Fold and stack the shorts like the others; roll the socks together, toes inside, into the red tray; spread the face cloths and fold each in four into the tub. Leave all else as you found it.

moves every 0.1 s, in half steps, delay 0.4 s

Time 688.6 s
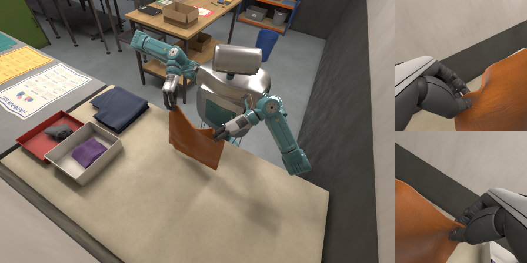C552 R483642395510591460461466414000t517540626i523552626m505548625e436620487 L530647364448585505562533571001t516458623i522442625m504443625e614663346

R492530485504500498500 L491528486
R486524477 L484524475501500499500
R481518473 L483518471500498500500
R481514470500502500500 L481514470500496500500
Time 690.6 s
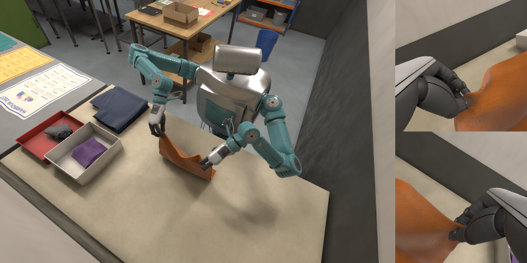C552 R470666376517596476455486412000t517540626i523552626m505548625e433629471 L518670345459590513558515580001t516458623i522442625m504443625e611675348

R486528477504502498500e502508483 L486526480503498497500
R486530477505502497500e502512480 L486526480504498496500
R485528478e503508481 L486524480503496497500
R485526478504502498500e503512481 L488524481503496497500
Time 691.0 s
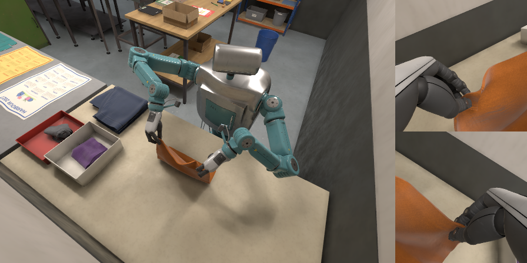C552 R467672371518596480454490412000t517540626i523552626m505548625e434631467 L515675341461591514557512582001t516458623i522442625m504443625e609676348

R486528477505502497500e504512477 L489526479503498497500
R484528475505502497500 L487526478504498496500
R484528475504502498500 L485526478505496497500
R486526477504502498500 L486522480503496497500
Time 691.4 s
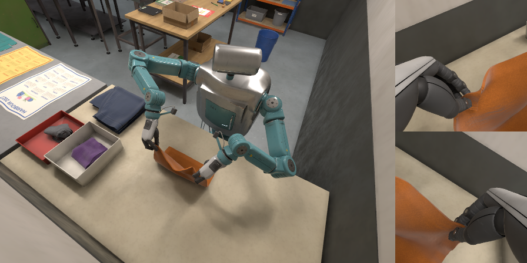C552 R464678366520596482453493412000t517540626i523552626m505548625e434633463 L512681337463591516555508583001t515458623i522442625m504443625e607678348

R486528477505500497500 L486524480503498497500
R483528477504500496500 L486526480504498496500
R483528477504502496500 L486526480504498496500
R484528475504502498500 L487524478504498496500
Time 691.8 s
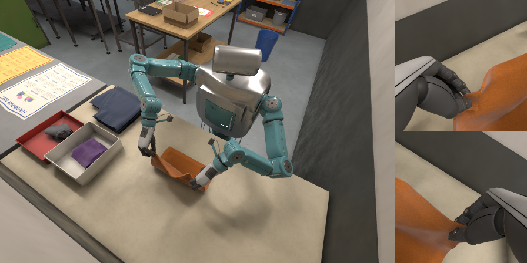C552 R461684361521597486452498412000t517540626i523552626m505548625e435636459 L509686332465592518554504584001t515459623i522442625m504443625e604680348

R486528477504500498500 L487524478504498496500
R486528477505500497500 L486526480503498497500i498515494e486496504
R485528478505502497500 L486526480503498497500
R486528477504502498500 L486524480504498496500
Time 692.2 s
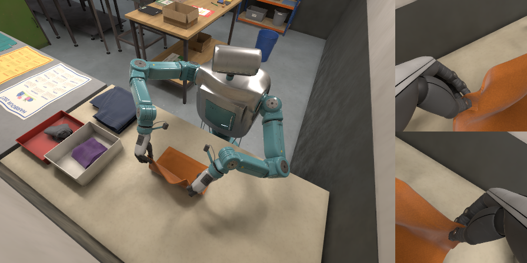C552 R457690356524596489451503413000t517540626i523552626m505548625e436639454 L507692328468592520553500585001t515459623i522442625m504443625e601681349

R486530477504502498500 L486528480504498496500
R484528475504502498500 L486526480503498497500
R486528477505500497500 L489526479503498497500
R485528478505500497500 L487524478504498496500
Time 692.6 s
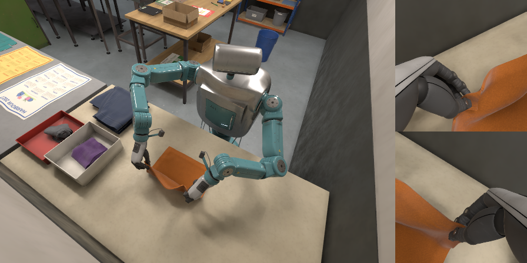C552 R454697351526596494451508413000t516540626i523552626m505548625e439644447 L504698323471593523551496586001t515459623i522442625m504443625e596681349

R483530477505502497500 L486526480504498496500
R486530477504502498500 L486526480504498496500
R486528477504502498500 L488526481503498497500
R486526480504502498500 L489522482503498497500
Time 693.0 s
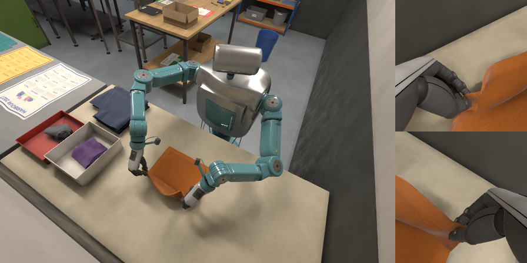C552 R451702347528596497451512414000t516540626i523552626m505548625e441647443 L501703319472593524550492586001t515459623i522442625m504443625e593681350

R488522484504500498500 L489520485503498497500
R492516488 L492514488
R495510493 L495508493
R498504496500502500500
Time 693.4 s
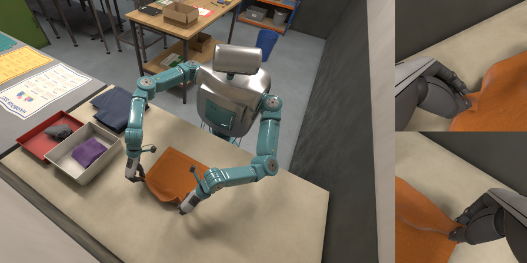C552 R448709341530595500450516415000t516540626i523552626m505548625e447653435 L498709314475593527549488586001t515459623i522443625m504443625e587681351

L499502499501500499500
R500500500
L500500500
hold
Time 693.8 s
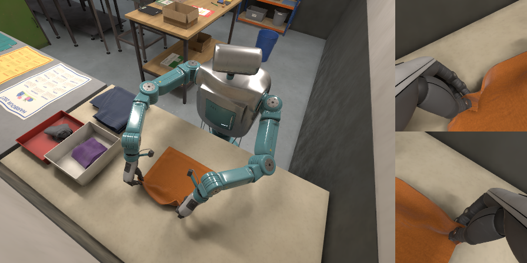C552 R447712340531595502450517415000t516540626i523552626m505548625e450655433 L497711313476593527548487587001t515459623i522443625m504443625e585681351

hold
R500496500499498501500 L500496500499500501500
R500490500 L500492503497502500500
R503482503495498503500 L502486504494506500500
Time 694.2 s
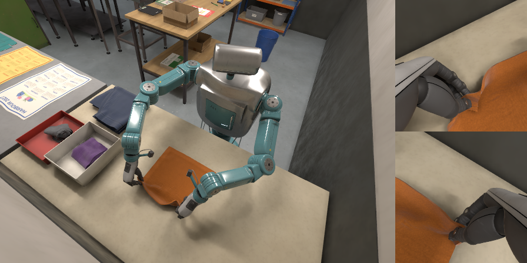C552 R447712340531595501450517415000t516540626i523552626m505548625e450656432 L497711313476593528548486587001t515459623i522443625m504443625e584681351

R505474507492498506500e479476524 L503480505493508502500
R506470514491498508500e473470530 L508474509492510503500
R511466515488496508500e474470533 L509472514490512502500
R512468519488496508500 L511474518490514502500
R514470523488496508500 L513476522490514502500
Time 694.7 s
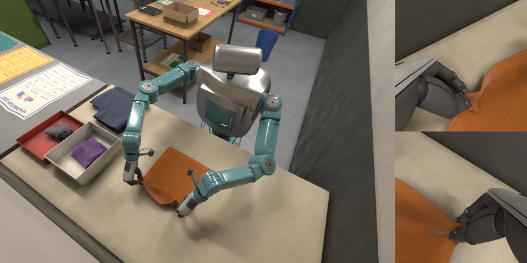C552 R447709340529596499451514414000t516540626i523552626m505548625e447653435 L497709313476594526551489586001t515459623i522443625m504443625e586680351

R517474526489496506500 L514480523489514501500
R519476527492496506500 L514480523489514501500
R517478529492496506500 L516482525492514501500
R517480529492496506500 L517484526493512502500
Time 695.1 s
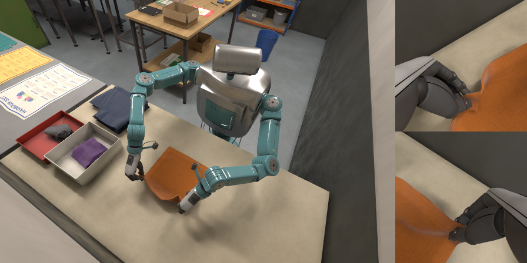C552 R449703343523597492452505413000t516540626i523552626m505548625e443648440 L499704316477595522557495582001t515459623i522442625m504443625e589680350

R519484530493496505500 L517486526493512502500
R520484531493498505500 L516488527494512500500
R520486531493498505500e489484528 L517488529493510499500
R520488531493496505500 L517488529493510499500e527496497
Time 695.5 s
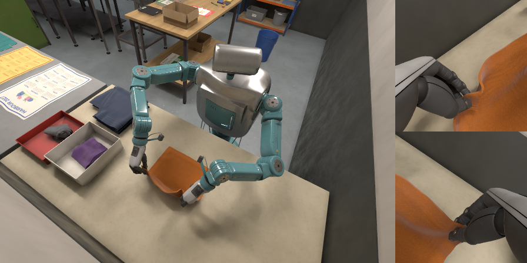C552 R452698348519597486454496411000t516540626i523552626m505548625e438644448 L502700320478596517565502576001t515459623i522442625m504443625e595680349

R522490533493496505500 L519490527493512502500e528496498
R522492533492496506500 L519494530493514502500e528498501
R520498534492496506500 L519498530493514499500
R520504534492496506500 L519502530494514498500
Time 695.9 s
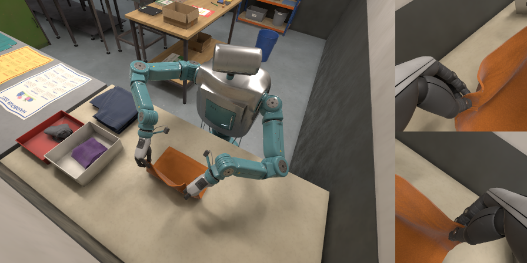C552 R456694354515597480456489411000t516540626i523552626m505548625e435641455 L506697326478597513571507570001t516459623i522442625m504443625e600681349

R522508533492498506500 L519506530494514498500
R522510533493498507500 L519508530493514499500
R520510531493496507500 L519508530493514499500
R520514531492496506500 L520510529494514498500
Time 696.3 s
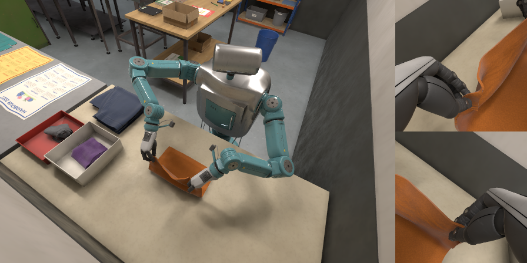C552 R461693361511596475460481410000t516540626i523552626m505548625e433641461 L510696332479597509577511563001t516459623i522442625m504443625e606681349

R520516531493496505500 L519512527494514498500
R519518530492496506500 L517514529494516498500
R519520530493496507500e494516513 L517514529494516498500
R519522530493498507500e496516507 L519516527493516496500
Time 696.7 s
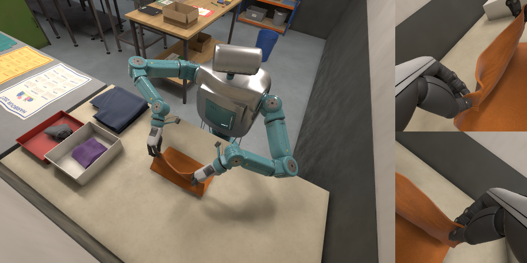C552 R465694368507595470463474411000t516540626i523552626m505548625e431643465 L514697339481598506583513554001t516459623i521442625m504443625e611682350

R519524527491498508500e496520507 L517520526493514496500
R517526526491496508500e496526510 L516520525496514496500
R517526526493496507500 L514522523497512495500
R516528525495498506500 L514524520497510492500
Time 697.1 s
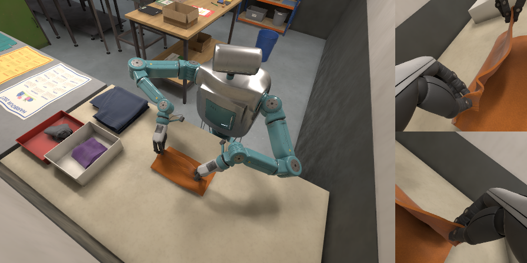C552 R469698374503593464467467412000t516540626i523552626m505548625e429648469 L518700345483598504589514544001t516459623i521442625m504444625e616683351

R513530522495498506500 L511526518497508492500
R512532519493498507500 L509526516497508495500
R511532515495498506500 L509528514497508495500
R509528511495498506500 L508526509497508495500
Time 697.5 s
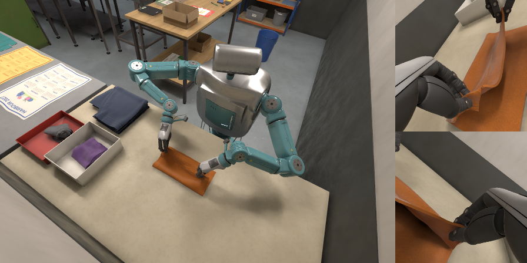C552 R473704381499591458471460413000t516540626i523552626m505548625e428654471 L522705350487599501594512533001t517459623i521442625m504444625e620684352

R505520507 L503518505498506496500
R503514503499500501500e501504493 L502510504
hold
L500502500
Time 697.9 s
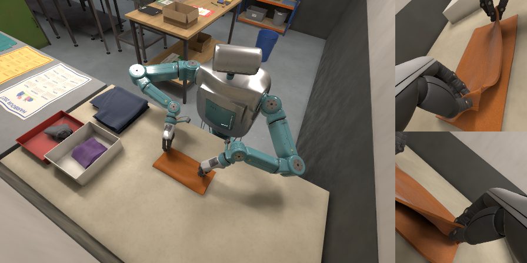C552 R475710384495589454474455415000t516540626i523552626m505548625e428661471 L524711353492600499596508527001t517459623i521442625m504444625e621685353

hold
hold
R502502504500500503500 L503504503499502499500
R505502507 L506508505
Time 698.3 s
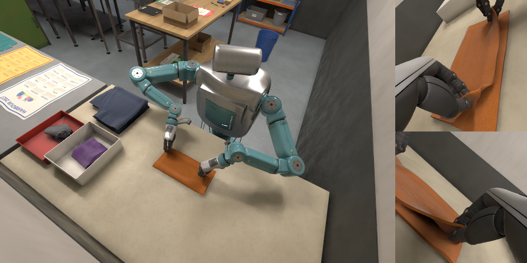C552 R476713385494588453475453415000t516540626i523552626m505548625e428661470 L525713354493600498596507525001t517459623i521442625m504444625e621686353

R505502507 L507510507
R504502504 L506510502
R501500499502502504500t501521492i497487495m499497498 L506508502t500487495i499511496m500504498
R499496492502504507500t500512496i498493497m499500499 L509506502t499498499i499504498m500500499
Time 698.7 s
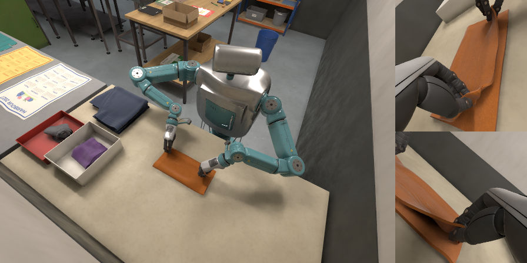C552 R476713385493588453475453415000t516540626i523552626m505548625e428661470 L525713354493600498597507524001t517459623i521442625m504444625e621686353

R498494490502502504500t499498498i498504499m499509500 L510506501501500499500t498510501i500495500m500493500
R497494492506498500500t499503498i499499499m500504500 L510504501501500496500t498507501i500499500m500497500
R499496499511496497500t500498498i499507499m500510500 L509504502501500496500t499513501i500493500m500491500
R500498503517494496500t501500499i499502498m500505501 L509504502501500496500t499510501i500496500m500495501
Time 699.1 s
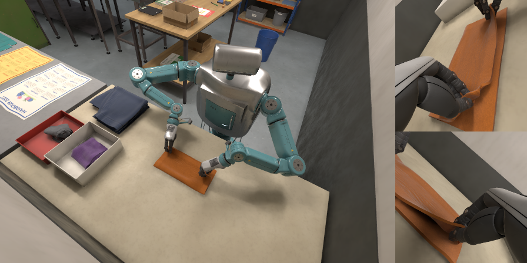C552 R477713386491588454475453415000t516539626i522552626m505548625e429662469 L526714355493600498597507524001t517459623i521442625m504444625e623686354

R502498507521494494500t501494499i499508498m500510501 L509504502501500496500t499515501i500490500m500489501
R503500511527492494500t500496500i500503499m500503500 L509504502t499511501i500494501m500493501
R505502515527490494500t500492501i500507501m500506500 L509504502t500516500i500490500m500488500
R505500515527490494500t500495501i501503502m500502500e503458500 L510504501501500499500t500512500i500493500m500492500
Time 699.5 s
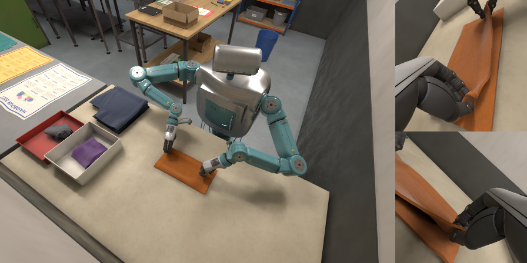C552 R476712385492591459476458412003t515538624i521556626m504556625e429659468 L528715356495600498597506524014t515467624i521437625m504438624e624686354

R504500514527492494500t500491500i500508501m500508500 L509504502t501516499i500489499m500488500
R503496511525492496500t500498500i500502500m500502500 L507502501501500499500
R503492508521490497500t500494500i500506500m500506500 L507502501t501513499i499487500m500487500
R504486504515490498500t500499500i500501500m500501500 L507500501500500497500t500507500i499487500m500488500
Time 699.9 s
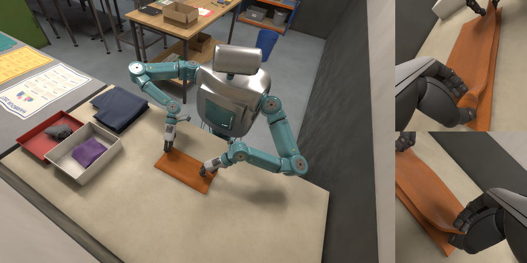C552 R478712389499598478482478404017t515531624i521563625m504563625e429651469 L530715356496600499597504524038t515480624i521428625m504427625e625685354

R504482501513490498500t500493500i500507500m500507500 L504494501t500500501i500489500m499489500
R503476497511490499500t500498500i500501500m500501500 L503484500500500497500t500496501i500499500m500497500
R501470493508492499500t500493500i500506500m500506500 L503472500t500487500i500512500m500507500
R502468491506492500500t500492500i500507500m500507500 L501462501t500497501i500506501m500505501
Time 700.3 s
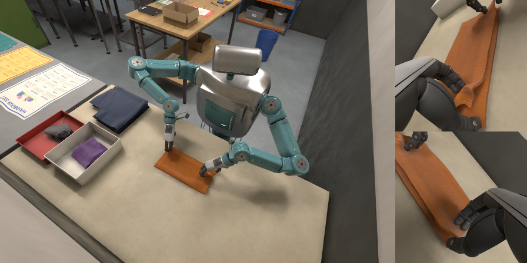C552 R478711391502600492487492401026t515526624i521568626m504568625e430645468 L531715356497600499597503524061t515493623i521417625m504417625e626685354

R502468494503490500500 L501458501m500505500
R501470496500490500500e505476507 L500464500m500501500
R500482497e503482505 L500478500t500502500m500501500
Re500494503
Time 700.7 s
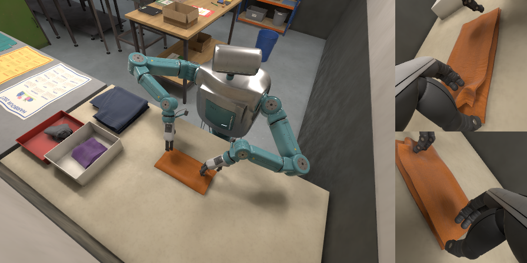C552 R479706390503600499493499400036t515521624i521572626m504572625e431640468 L532711357498600499597502524057t515487624i520418625m504414625e626683354

hold
R500500500
hold
L497500500t500495500i500503500m500502500
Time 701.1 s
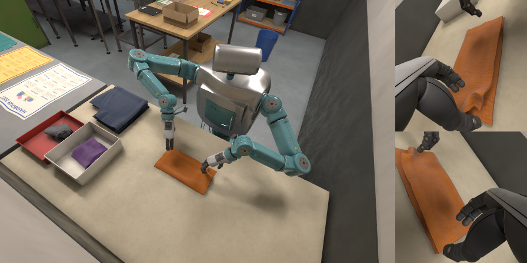C552 R479701390503600500499500400048t515515624i521578626m504578626e432635468 L532704357498600499597502524058t515490625i521417626m504416625e624680352

L493500499t500498500i501502500
L489502498501502501500t500496500i500502500
L486502495t501489498i500507499m500504499
L481506494500504500500t500497500i500503500m500504500
L480506496499504501500t500495500i500505500m500503500
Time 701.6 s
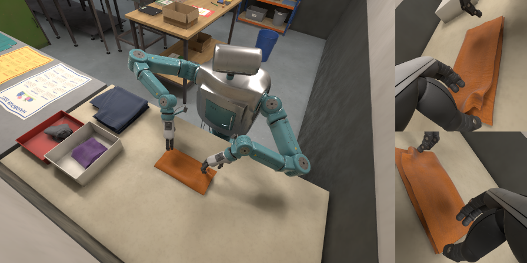C552 R479701390503600500499500400048t515515624i521578626m504578626e432635468 L532704357498600499597502524058t515489625i521417626m504417625e624680352

L484508497500504503500t499501500i500501500
L489512498t500498500i500502500
L494518498500502500500t501489499i500508499m500504500
L499522499500502500500t500499500i500501500m500500501
